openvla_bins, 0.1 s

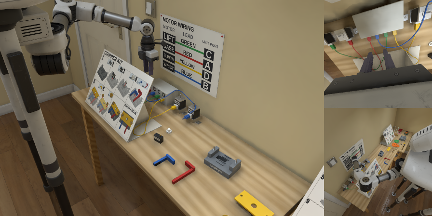R -68 -186 1352, 0 83 56, 61 44 -66, 30. Base. Camera 766, 0 -83 -55

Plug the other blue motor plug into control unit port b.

done
